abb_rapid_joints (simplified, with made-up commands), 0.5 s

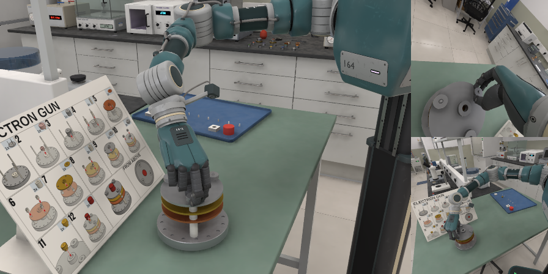R joints 87 27 -100 84 115 -49 -44, 546 53 117, -2 1 -100, 2 100 1, 15, tips 12 30 124, 24 58 125, 5 62 125, -10 43 56, -22 42 51. Torso joints 759. Base. Camera 805 635 523, -40 -82 -41, -90 44 -1
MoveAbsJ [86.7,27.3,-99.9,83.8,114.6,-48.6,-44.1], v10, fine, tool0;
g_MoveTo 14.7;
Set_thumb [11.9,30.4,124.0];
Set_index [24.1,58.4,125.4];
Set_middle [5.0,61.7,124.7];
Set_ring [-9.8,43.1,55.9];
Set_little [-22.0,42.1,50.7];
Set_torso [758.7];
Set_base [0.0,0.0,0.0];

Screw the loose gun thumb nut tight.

MoveAbsJ [86.7,27.2,-99.9,83.7,114.5,-48.4,-43.8], v10, fine, tool0;
g_MoveTo 25.2;
Set_thumb [12.6,23.5,124.1];
Set_index [23.8,67.6,125.7];
Set_middle [4.9,69.0,124.9];
Set_ring [-9.9,43.2,57.4];
Set_little [-21.7,42.2,50.7];
Set_base [-0.1,0.0,0.0];
